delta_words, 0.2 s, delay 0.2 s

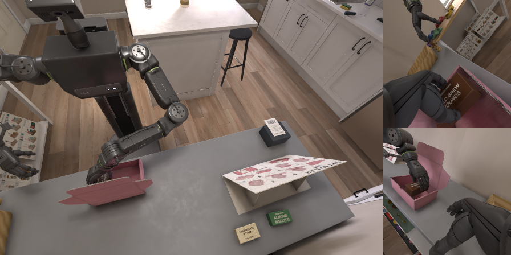R -599 705 262, 32 93 20, 52 0 -85, 77, tips 13 -5 105, 17 84 105, 3 84 106, -11 84 102, -23 84 88. L -339 774 226, 5 98 -18, 97 0 26, 52, tips 13 -8 104, 18 -72 105, 4 -72 105, -11 -72 102, -23 -67 91. Base. Camera 1689, 6 84 55, 100 -7 0

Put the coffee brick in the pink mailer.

R right 0 tipaway 0 close 1t500500500i500500500m500500500r500500500l500500500 L right 1 down 55 near 1 tipaway 0 close 15t501472495i500517498m501508499r500503501l500500500
